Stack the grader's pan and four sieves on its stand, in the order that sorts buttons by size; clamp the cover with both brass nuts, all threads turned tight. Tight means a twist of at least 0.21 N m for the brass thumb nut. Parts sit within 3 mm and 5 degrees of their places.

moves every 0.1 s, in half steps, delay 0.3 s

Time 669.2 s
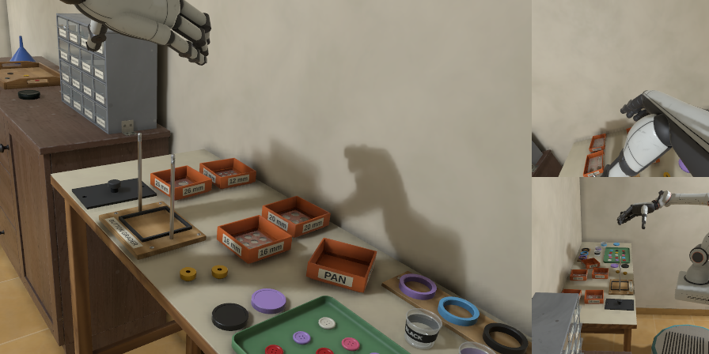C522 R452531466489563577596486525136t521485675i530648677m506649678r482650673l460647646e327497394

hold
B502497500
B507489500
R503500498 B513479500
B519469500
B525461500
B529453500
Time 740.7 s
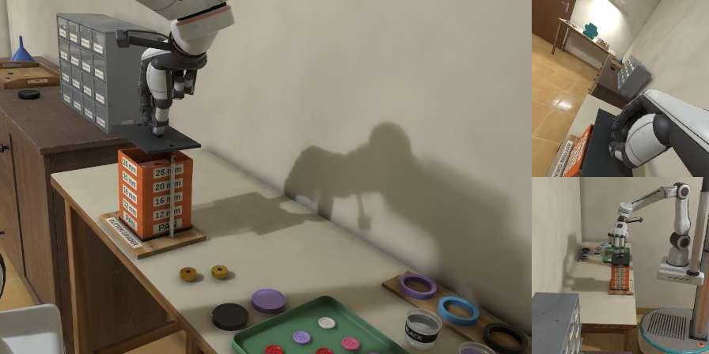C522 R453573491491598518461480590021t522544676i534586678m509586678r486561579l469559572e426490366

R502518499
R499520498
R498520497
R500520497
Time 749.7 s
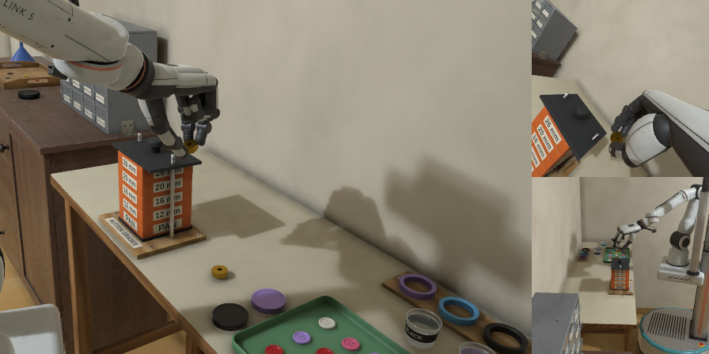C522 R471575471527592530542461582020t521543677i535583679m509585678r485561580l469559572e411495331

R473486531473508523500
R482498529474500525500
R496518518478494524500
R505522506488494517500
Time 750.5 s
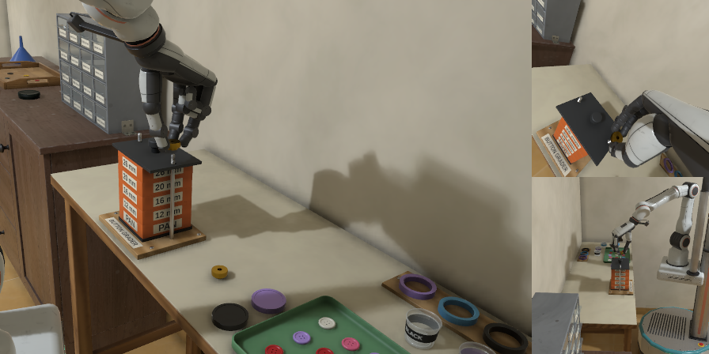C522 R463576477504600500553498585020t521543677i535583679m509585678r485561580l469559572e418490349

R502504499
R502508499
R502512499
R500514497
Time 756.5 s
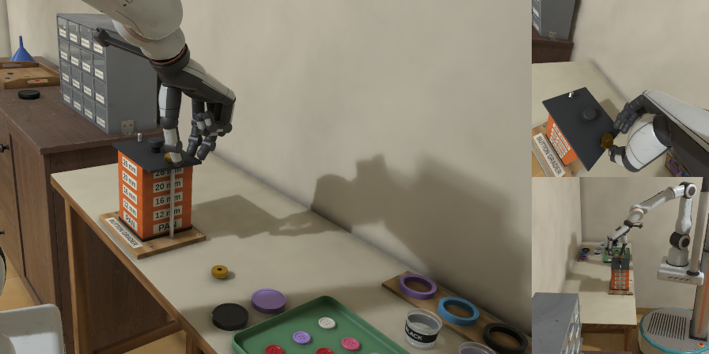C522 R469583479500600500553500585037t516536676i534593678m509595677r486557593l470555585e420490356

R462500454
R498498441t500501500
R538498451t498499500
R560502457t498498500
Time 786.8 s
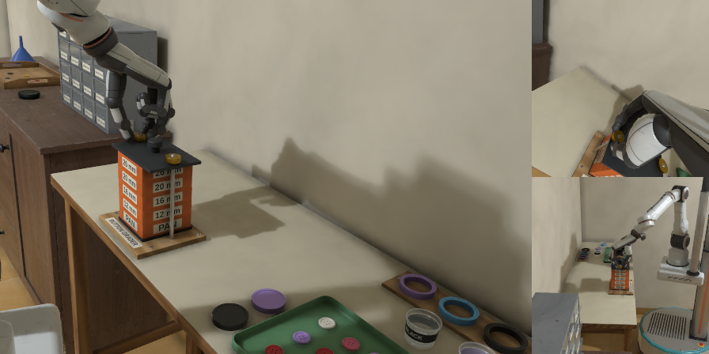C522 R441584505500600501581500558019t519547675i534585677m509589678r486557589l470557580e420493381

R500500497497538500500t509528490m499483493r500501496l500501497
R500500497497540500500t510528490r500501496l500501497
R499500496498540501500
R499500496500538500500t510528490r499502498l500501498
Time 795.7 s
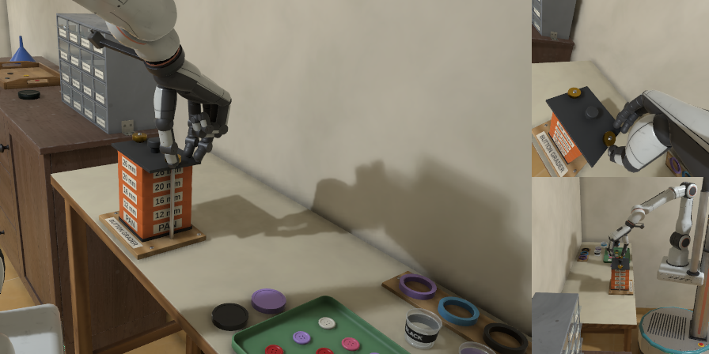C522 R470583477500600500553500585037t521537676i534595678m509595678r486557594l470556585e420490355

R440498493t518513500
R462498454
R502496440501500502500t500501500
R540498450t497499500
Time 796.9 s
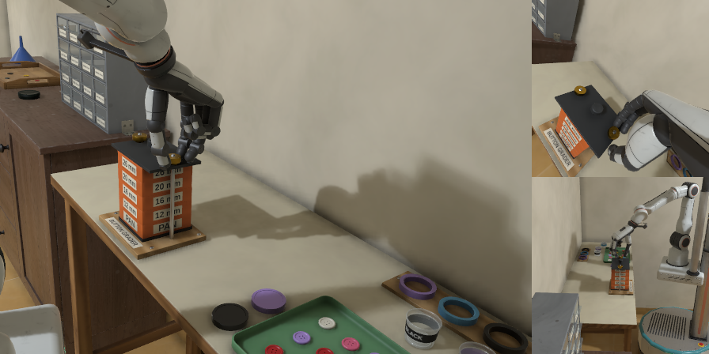C522 R464583476499600500553500585035t521538677i534595678m509593677r486557594l470556585e419490351

Rt500503500i500497500m500497500
R500502497t500505500m500495500
Rt500505500i500495500
Rt500504500i500495500m500495500
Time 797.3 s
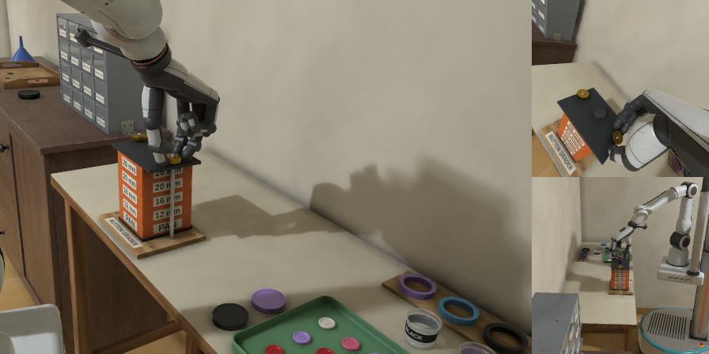C522 R463583477500600500553500585035t521538677i533594678m509595678r486557594l470556585e419490352

Rt500504500i500495500m500495500
R500500497t500499500i500495500m500495500
R499500496500504500500t500506498i500497499m500497499r500500499
R498500494500518500500t501519494i499493497m499493496r500500496l500500497
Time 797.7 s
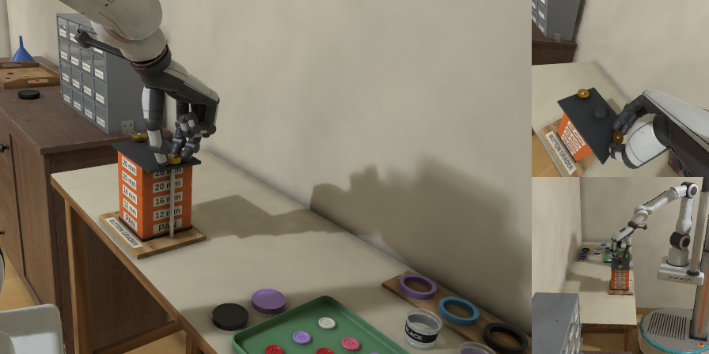C522 R463584477500600500553500585026t521542677i533589678m509590678r486557594l470556585e419490352

R496500495500530500500t503530490i498487495m499487494
R498500497500536500500t504530490i497485495m499485493r500500496l501500496
R500498497499538498500m500484493r500500496l501501496
R500498497499538498500i497485495r500500496
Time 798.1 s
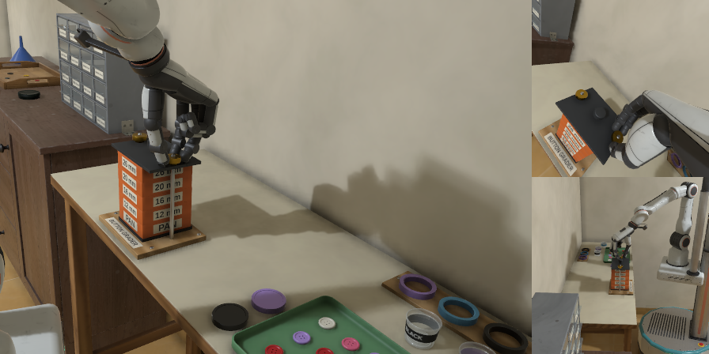C522 R463584477500600500558500581021t521545676i534587678m509589678r486557593l470556584e419490352

R500498497499538498500r500501496l501501497
R500498497498538501500m499484493r499501496l500501497
R499498498498538501500
R500500497497536500500t508528490r499501496l500501497
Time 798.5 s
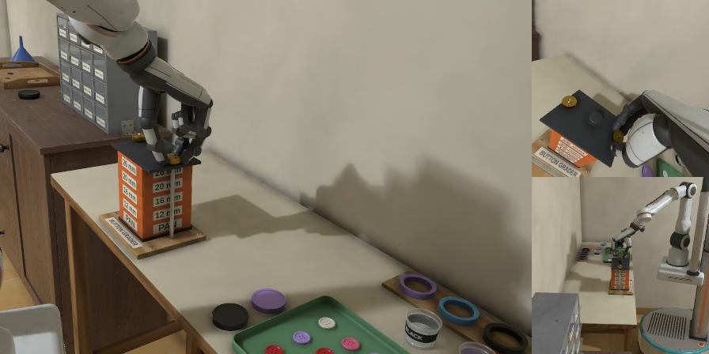C522 R463584477500600501579499562019t520547676i534586678m509589678r486557587l470557579e420490355

R500498497497538500500
R499498496499538498500t510528490r500501497l500501497
R499500498500536500500
R499498498498538501500r500502498
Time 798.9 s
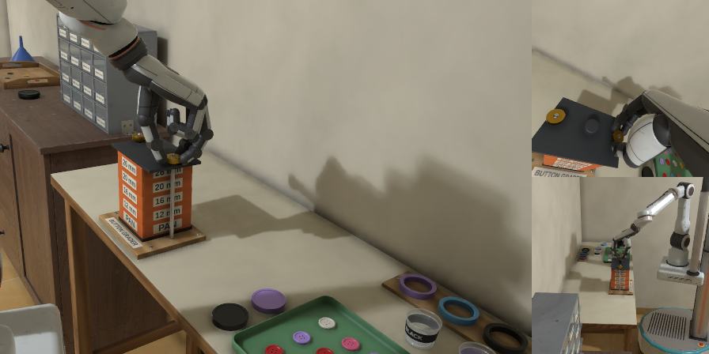C522 R463584477500600501593500537018t517547676i535585678m509589678r486558583l470558575e421490361

R500498497498538501500
R499500498497538500500
R499498498497538500500
R500498497498538501500
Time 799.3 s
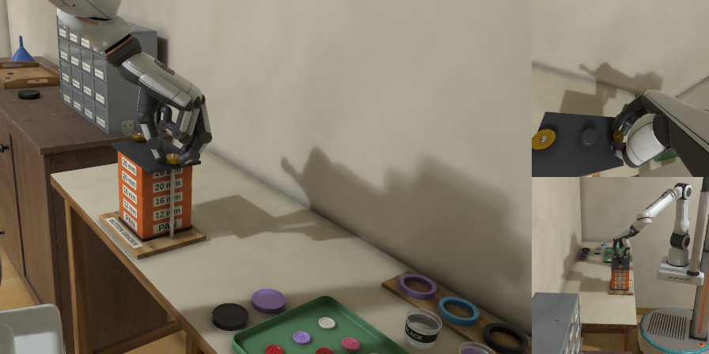C522 R463584477500600501599500513019t519547676i535586678m509588677r486559580l469559573e422491370

R499498496498538501500t510528490i496485494r499501500
R499498496498536501500
R499498498500538500500
R499498498500538500500
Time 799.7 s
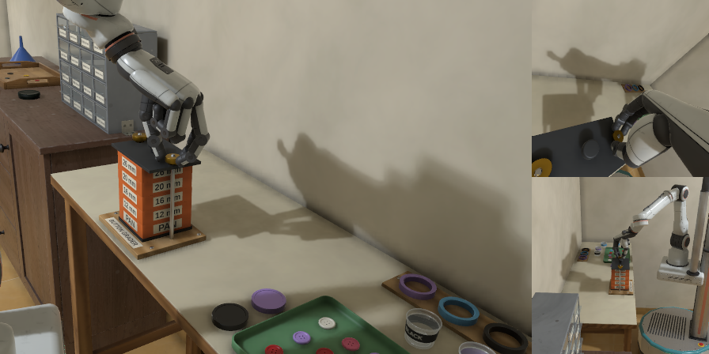C522 R463584477501600501599499484018t519547676i535586678m509588678r486560579l469559572e422492379

R499498498498534501500t511528490m499484493
R498498497498520501500
hold
R499498496500502500500
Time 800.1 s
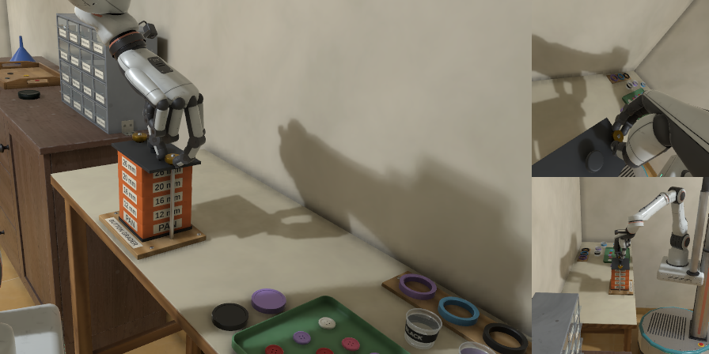C522 R463584477501600501590500457019t519547676i534586677m509588678r485560580l469559572e423495388

hold
Rt508520493i497489496m499489495
Rt500506498i499496499m500497499
R502496496t497500500i500499500m500502501
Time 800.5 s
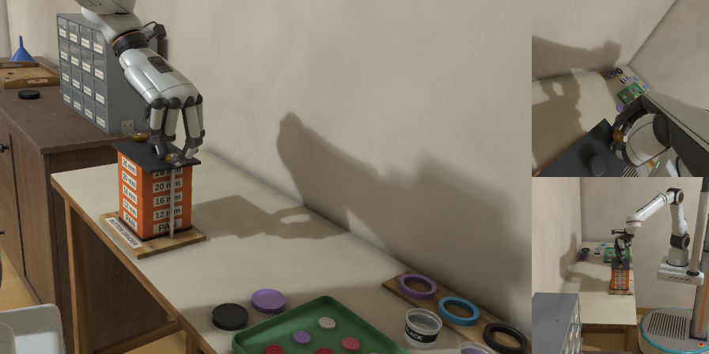C522 R463584477501600500584500446019t520547676i534586677m509588677r485560580l469559572e423496391

Rt497499500i500501500m501502500
Rt498499500m500503500
Rt499499500i500502500m500503500
Rt500495500i500506500m500506500r500499502l500499502
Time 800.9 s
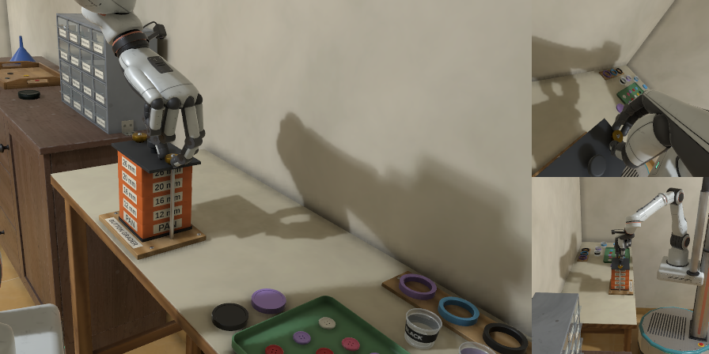C522 R463584477501600500584500446021t522545676i534588678m509588678r485560580l469559572e423496391

Rt500494500i500506500m500504500r500499505l500499504
Rt501495500r500499505l500498504
R502496499t501498500r500498509l501498508
R502490499
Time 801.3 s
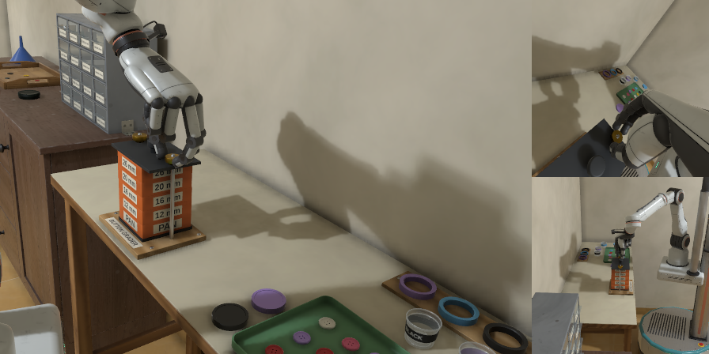C522 R463583477501600500584500446028t520542676i534591678m509592678r485560580l469559573e423496390

R500484497500490500500r500501505l501499506
R500488497500452500500r500500503
R499494498501414502500
R498496497501402502500r500499502l501500501
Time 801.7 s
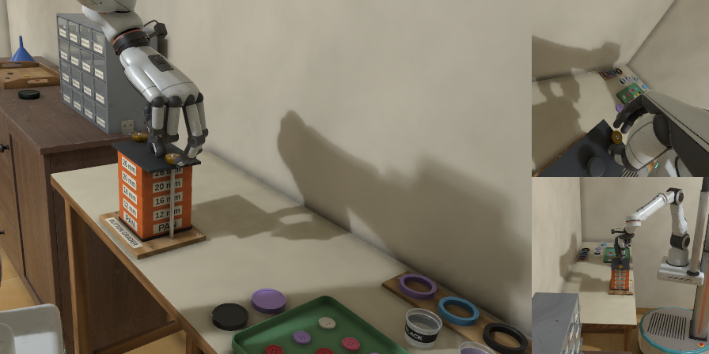C522 R463583477501600500584500446036t521538676i534595678m509595678r486558590l469556581e424496390

R498496497503402500500
R498498497503402500500
R499498496503406500500
R500496497503420500500
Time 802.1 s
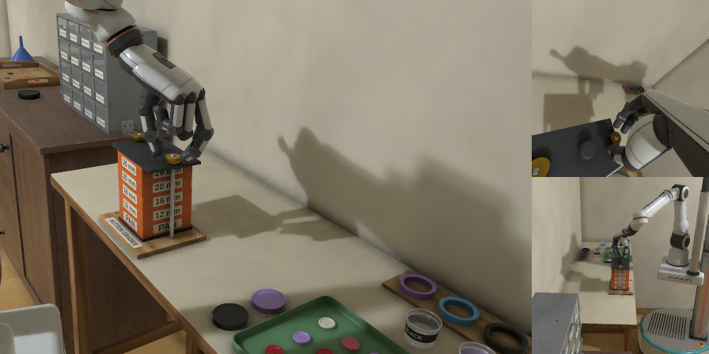C522 R463581477500600499599500487036t521538676i534595678m509595678r486558593l469556584e422491374

R500496497504438502500
R500496497504450502500
R502498496503452500500
R503500498504464499500
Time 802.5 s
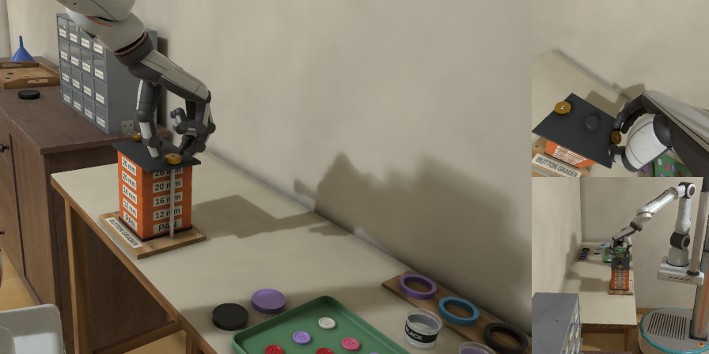C522 R463582477500600498583501555036t521538676i534595678m509595678r486558593l470556585e421490356

R503508498
R500510497
R499504498501500502500
hold
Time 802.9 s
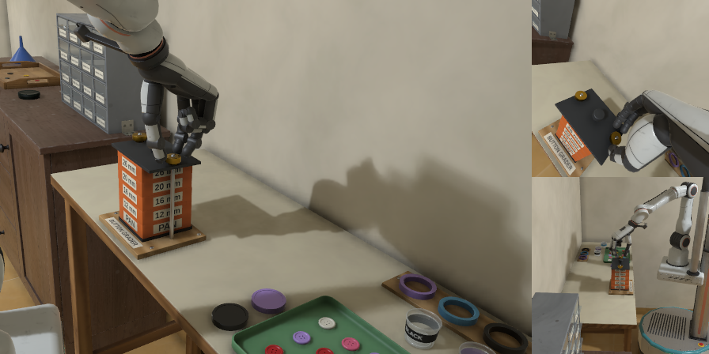C522 R463581477500600499556501583036t521538676i534595678m509595678r486558593l470556585e419490352

hold
R500502497t500502500i499497500m500498500
R500504497t500504500i499495500m500496500
Rm500496500
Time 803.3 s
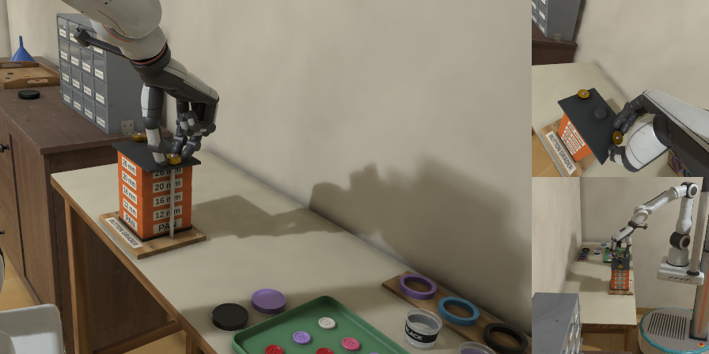C522 R463583477500600500553500585036t521538676i534595678m509595678r486558593l470556585e419490352

Rt500504500i500495500m500496500
R500500497t500503500i500495500m500496500
R500500497500502500500t500503500i500495500m500496500
R499500496500516500500t500503500i500495500m501500500
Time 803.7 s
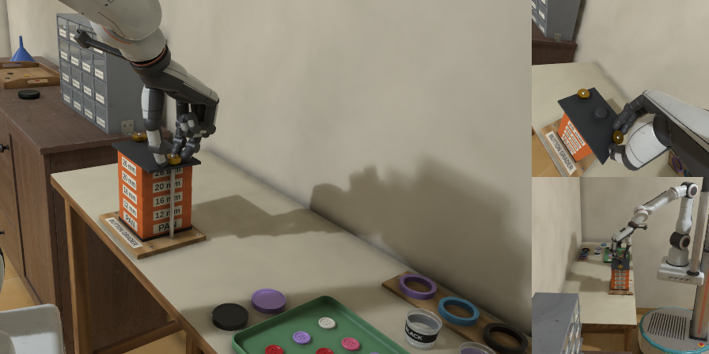C522 R463584477500600500553500585029t521541676i533591678m509591678r486558593l470556585e419490352

R498500494500530500500t500505499i500497499m500498499
R499500496500538500500t502517495i499492497m499491496r500500497l500500497
R499500498499538498500t503527490i497486494m499484493r500500496l501500496
R499500498499538498500t504528490i497485495m499483493r500500496l501501496
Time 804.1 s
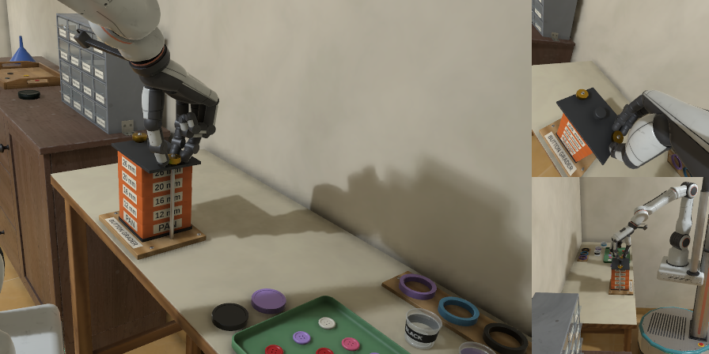C522 R463584477500600500557500582023t521543677i534587679m509589678r486558593l470556585e419490352

R500498497500538500500t506528490i497485495m499482493r500500496l501501496
R502498496498538501500r500501496l501501496
R500498497497538500500r500501496
R499500496497538500500r500501496l500501497
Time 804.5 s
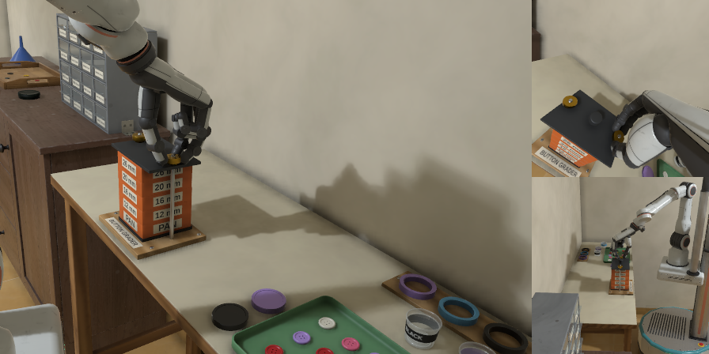C522 R462584477500600501578499563019t519547675i534585677m509589678r486557590l470556581e420490355

R499498496497540500500
R499498496497540500500t507528490r500501496l500501497
R499500496498536501500
R501500494498522501500m500482492r499501497l500501497
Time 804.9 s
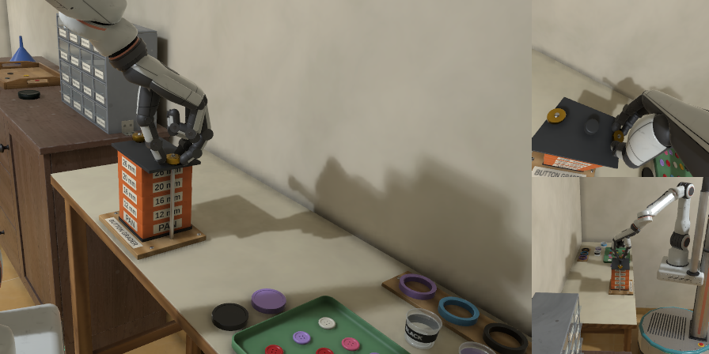C522 R463584477500600501593500538019t519547676i534585678m508589678r486558585l470557577e421490361

hold
Rm500481492r499502498l500501499
hold
Rt504521493i497490496m499486494
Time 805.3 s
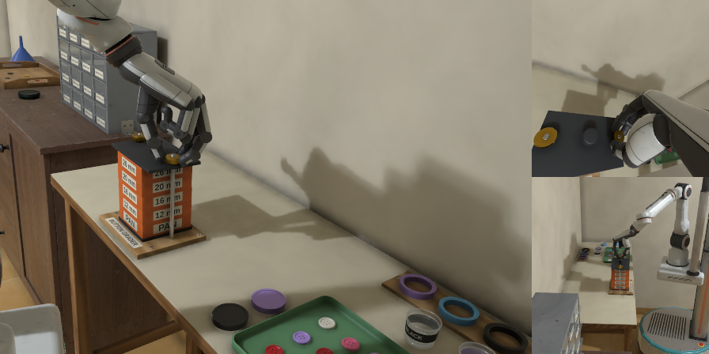C522 R463584478500600501599500516018t521547675i534584678m508589678r486559581l469558574e422490368

R501498494t501507498i499497499m499495498r500499500
R502496493t500499500i500501500m500501500
Rt500499500i500501500
Rt500499500i500501500m500502500
R502498496t500499500i500501500m500502500
R500500497500500500500t500495500i499506500m500505500r500499502l500499502
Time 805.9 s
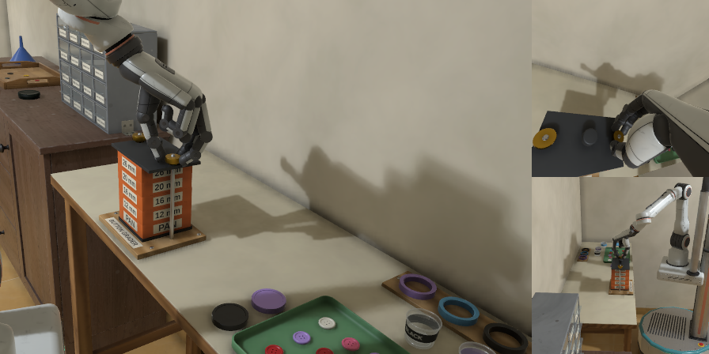C522 R463584477500600500599500514021t521546676i535585678m509590678r485560580l469559572e422491369

R500500497t499493500i499508499r501496504l501498505
Ri499508499r500498508l501498504
R502496499t500498500i499503500m500500499l501498507
R500490500r500499505l500500505
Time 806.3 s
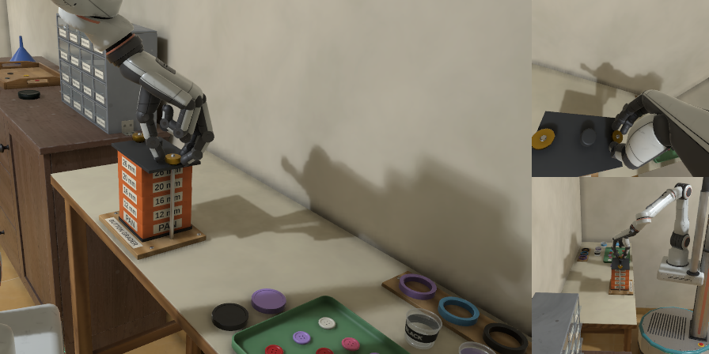C522 R463583477500600500599500514027t522543676i535589678m509593678r486559580l469559573e422491368

R499484498500494500500t500500501r500500503l500500504
R500486497500468500500r500500503l501500502
R500494497501440502500r500500503l501500502
R500498497501426502500r500500503l501500502
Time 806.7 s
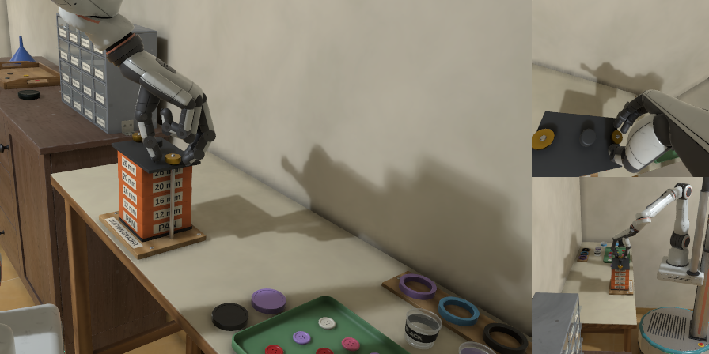C522 R463583477500600500599500514036t521538676i534596678m509595678r486556588l469556580e422491368

R500498497501426502500r500501502l500499502
R500498497503436500500r500501502
R500498497503446500500
R500498497503454500500
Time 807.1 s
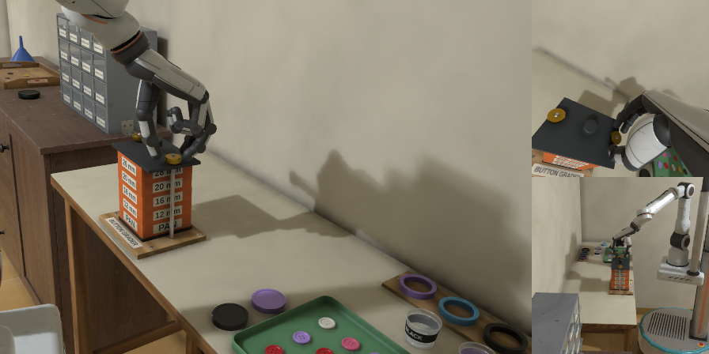C522 R463582477500600499590501544037t521537677i533595678m509595677r486556592l470557583e421490358

R503502498504470502500l501500500
R503510498
hold
R499502498
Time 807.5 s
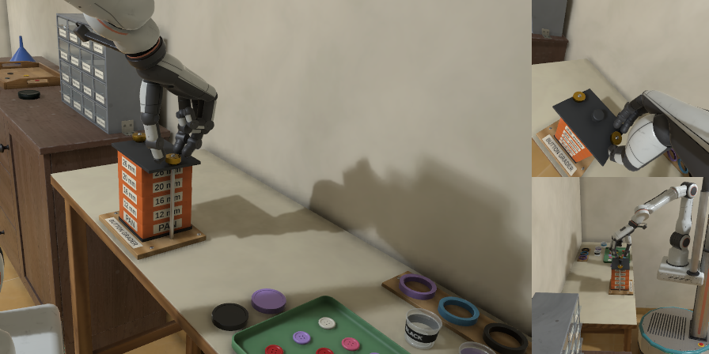C522 R463582477500600499557501582037t521537677i533595678m509595677r486557594l469556584e419490352

hold
hold
R500502497t500503499i500499500m500499500
R500504497t500506499i500496500m500496500
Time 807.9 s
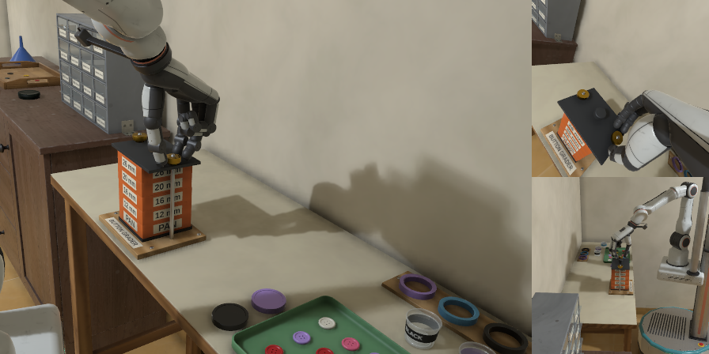C522 R463583477500600500553500585037t521537677i533595678m509595677r486557594l470556584e419490352

Rt500506500
Ri500496500m500496500
Rt500503500i500496500m500496500
R500500497500502500500t500499500i500496500m500496500
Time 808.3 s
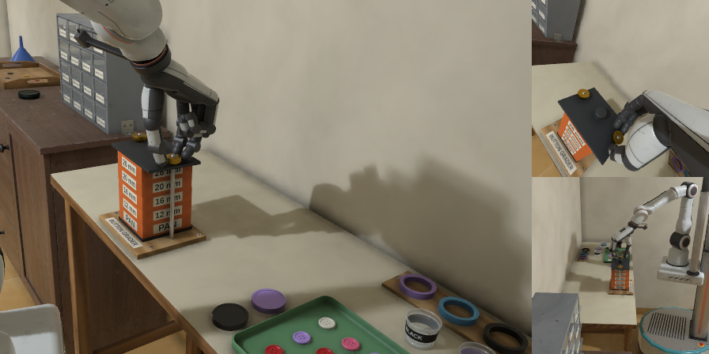C522 R463584477500600500553500585035t521539676i533595678m509595677r486557594l470556584e419490352

R499500496500516500500t500499500i500496500m500496500
R499500496500530500500i500496500m500501500
R499500496499538498500t500505499i500498500m500497499
R498500497499540498500t502517495i499493497m499491496r500501497l500500497
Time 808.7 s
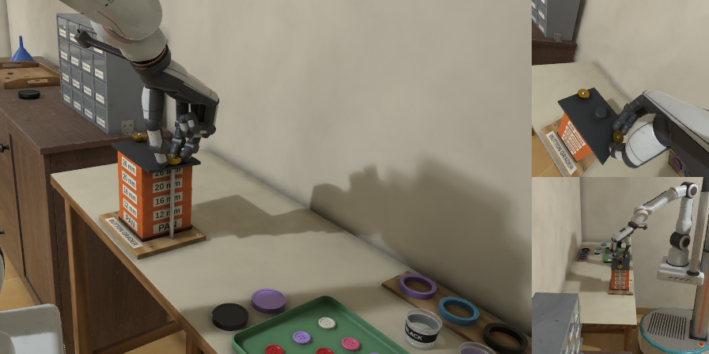C522 R463584477500600500553500585024t521543677i533589678m509589678r486557594l470556584e419490352

R500500497499538498500t503528491i498488495m499485494r500500496l501500496
R500500497500538500500t503529490i497486495m499482493r500500496
R500500497500538500500t504528490r500500496l501501496
R502498496499540498500r500500496
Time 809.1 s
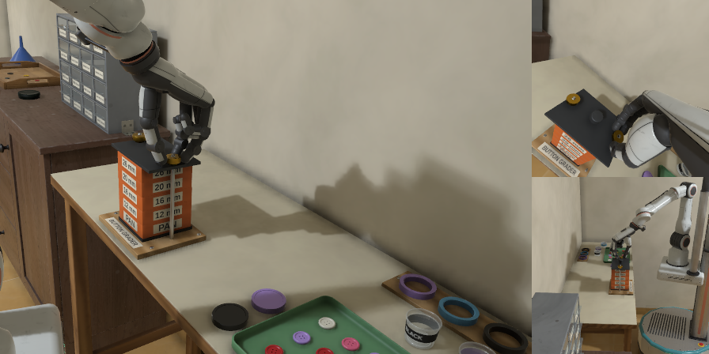C522 R463584477500600500573500568021t521546676i534587678m509590678r486557593l470556584e420490354

R501500494497540500500r500500496l501501497
R501500494497540500500t507527490r500501496l500501497
R501500494497538500500
R501500494498538501500t509527490m499482492r499501496l500501497
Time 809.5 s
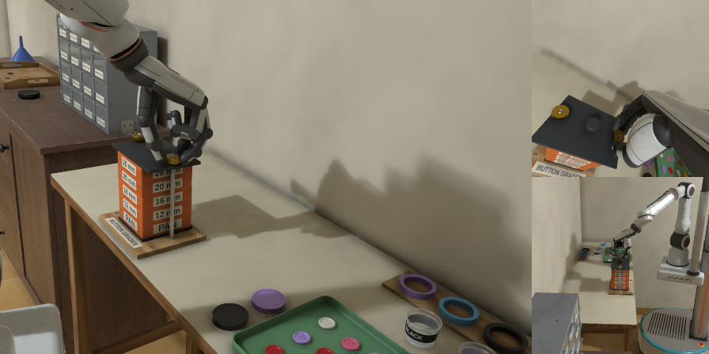C522 R462584477500600501590499544019t518548675i534585677m509590678r486557588l470557579e421490359

R501500494498540501500
R501500494498540501500t510527490r499501497l500501497
R500500497498540501500
R499500496498538501500t512528490i497486495r500502498
